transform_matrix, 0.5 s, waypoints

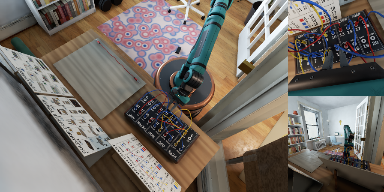R 553 76 148, 61 -9 -79, -19 -98 -4, 20. Base. Camera 1005 149 1113, -39 -23 -89, -60 79 6
matrix: 0.771 -0.189 0.608 0.553 -0.172 -0.981 -0.088 0.076 0.613 -0.036 -0.789 0.148; gripper: 0.020
base: 0.000 0.000 0.000

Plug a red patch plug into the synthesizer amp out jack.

matrix: 0.688 -0.478 0.546 0.529 -0.536 -0.842 -0.061 0.011 0.488 -0.251 -0.836 0.261; gripper: 0.021
